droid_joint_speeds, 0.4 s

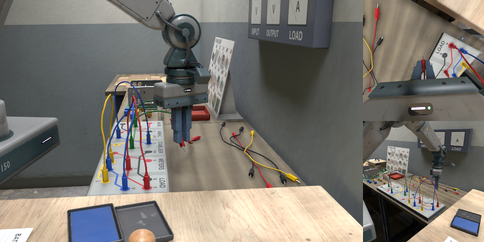R joints 34 41 42 97 -32 56 -111, 589 -46 111, -1 0 -100, -75 -66 0, 10. Torso joints 536. Base. Camera 695 -800 354, -13 96 -26, 99 14 -1

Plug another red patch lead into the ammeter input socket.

[0.30, 0.55, 0.31, -0.17, 0.61, 0.70, -0.45, 1.00, -0.001, 0.000, 0.000, 0.000]
